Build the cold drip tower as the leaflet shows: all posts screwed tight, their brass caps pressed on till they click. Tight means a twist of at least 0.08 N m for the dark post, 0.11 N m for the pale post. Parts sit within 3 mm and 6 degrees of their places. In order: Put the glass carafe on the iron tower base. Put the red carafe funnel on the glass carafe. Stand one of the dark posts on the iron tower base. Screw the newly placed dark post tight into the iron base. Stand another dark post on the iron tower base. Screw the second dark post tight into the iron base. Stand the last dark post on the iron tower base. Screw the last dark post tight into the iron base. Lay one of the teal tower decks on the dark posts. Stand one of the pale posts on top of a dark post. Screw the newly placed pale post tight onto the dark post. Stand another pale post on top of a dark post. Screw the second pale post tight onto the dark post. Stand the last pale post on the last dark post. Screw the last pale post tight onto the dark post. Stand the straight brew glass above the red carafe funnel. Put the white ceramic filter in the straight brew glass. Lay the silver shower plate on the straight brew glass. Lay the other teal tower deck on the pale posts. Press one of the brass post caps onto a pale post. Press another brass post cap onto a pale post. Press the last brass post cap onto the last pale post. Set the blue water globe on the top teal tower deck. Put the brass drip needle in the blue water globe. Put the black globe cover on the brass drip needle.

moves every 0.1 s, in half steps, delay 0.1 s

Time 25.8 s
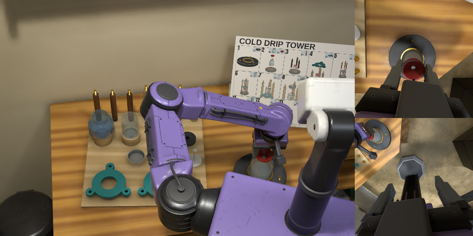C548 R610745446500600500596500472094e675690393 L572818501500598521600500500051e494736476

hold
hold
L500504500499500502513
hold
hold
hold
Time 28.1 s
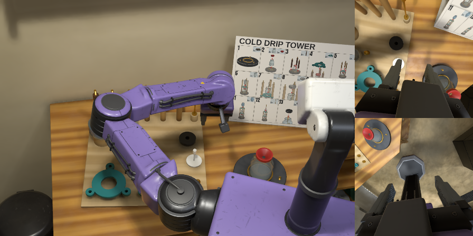C548 R610745446500600500596500472094e675690393 L530804525500596529600500501055e463734464

L361482574507500501500
L361482574507500501500
L363482575509498502500e466510469
L363482575509498502495
L363482575510498500500
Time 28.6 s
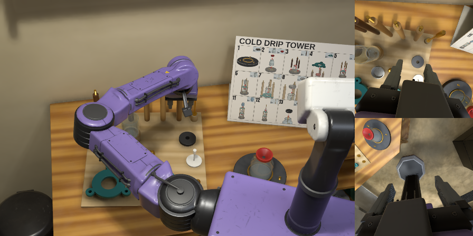C548 R610745446500600500596500472094e675690393 L507801538500594533600500501051e454734456

L361482574
L363480575510498500500
L364480574509498502496
L372488570509498502500
L385498563507498501500e512510514
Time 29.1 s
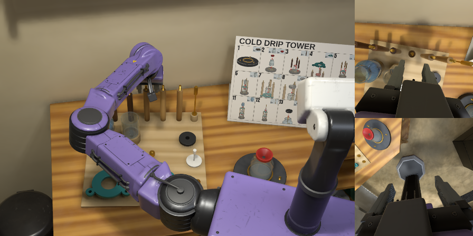C548 R610745446500600500596500472094e675690393 L481798552499593538600500502042e452735453

L416512546507500501500e509516512
L448524531
L476522514504500501500
L491516505503498500497
L499506502502498501497
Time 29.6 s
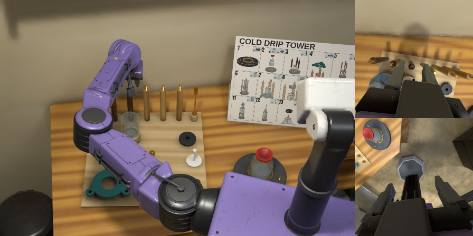C548 R610745446500600500596500472094e675690393 L465800561499591542600500503041e454738455

hold
hold
hold
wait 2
L498508499501500498500
L498522499
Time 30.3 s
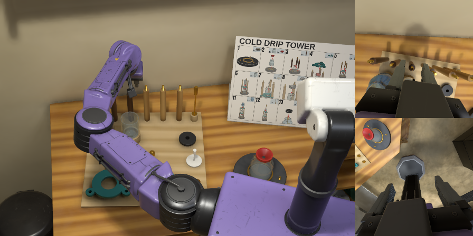C548 R610745446500600500596500472094e675690393 L465801561498591542600500503039e454738455

L498546499
L498566499
L500580500
L500586500
L500574500
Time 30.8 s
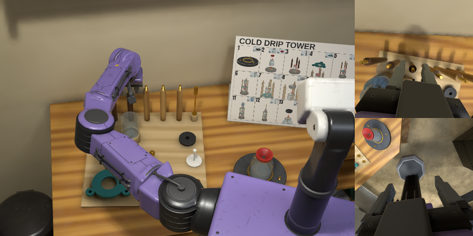C548 R610745446500600500596500472094e675690393 L465809560499591542600500503039e455740456

L500556500
L500532500
hold
hold
hold
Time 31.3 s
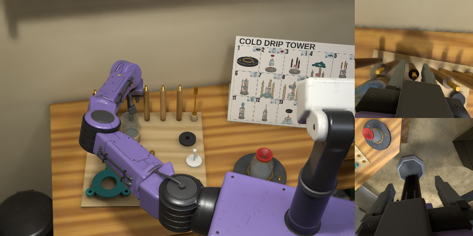C548 R610745446500600500596500472094e675690393 L465819561499591542600500503039e457743458

hold
L501500498500500500473
hold
hold
L500500500
hold
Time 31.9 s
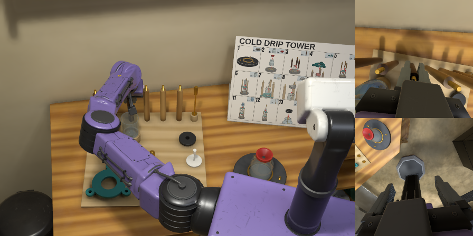C548 R610745446500600500596500472094e675690393 L465820560499591542600500503019e457743458

hold
L500500500500500500490
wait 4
L500488500
L500472500
L501440498500502500500
L508410493
L523388480500504500500e467468471
L543380465500506500500e462470460
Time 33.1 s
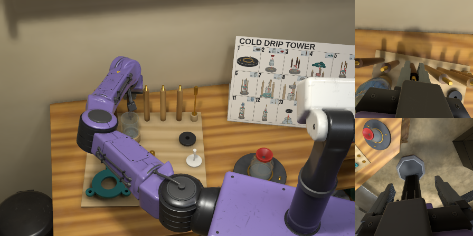C548 R610745446500600500596500472094e675690393 L465813560499591542600500503019e455741457

L567396443500506500500e459478452
L588418426500506500500
L603446410500506500500
L612464405
L618476401498506499500
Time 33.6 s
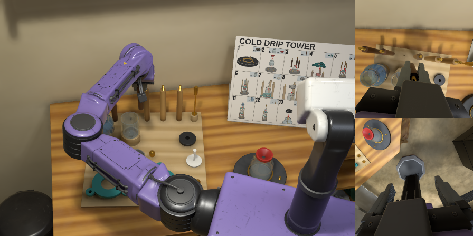C548 R610745446500600500596500472094e675690393 L475796552500590543600500500019e448736448

L620480401
L623482401497506500500
L624482404
L627484406500506500500
L630484411e516496525
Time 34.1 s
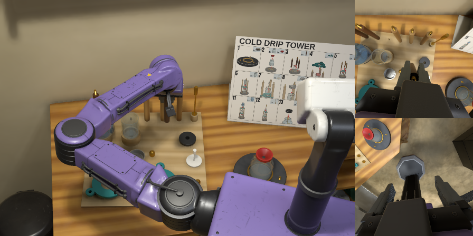C548 R610745446500600500596500472094e675690393 L497791534502590543600500497019e445735444

L634484417498506499500
L636484421
L638482427498506499500
L640482432
L642482438500506500500
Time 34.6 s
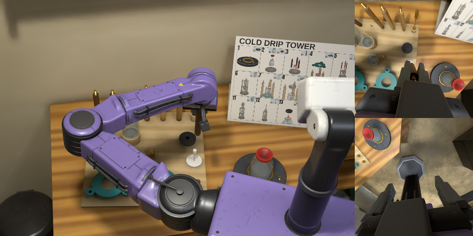C548 R610745446500600500596500472094e675690393 L524787517503590542600500493019e450733451

L644482442
L645482448500506500500e602466574
L647482452e610468571
L647482455500506500500e622470565
L648482456e632470558
